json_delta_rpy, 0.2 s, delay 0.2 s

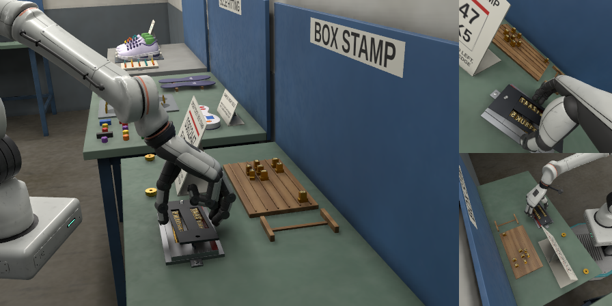R 556 -55 46, -13 -9 -99, 90 41 -15, 92, tips 21 9 177, 34 122 178, 9 123 178, -14 58 93, -30 55 85. Base. Camera 810 -1025 563, -15 92 -35, 99 15 -4

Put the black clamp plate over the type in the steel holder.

{"arm": {"grip": 0.45, "thumb": {"thumb_x": 0.1, "thumb_y": -4.2, "thumb_z": 0.1}, "index": {"index_x": 0.0, "index_y": 2.3, "index_z": 0.0}, "middle": {"middle_x": 0.0, "middle_y": 2.4, "middle_z": 0.0}}}
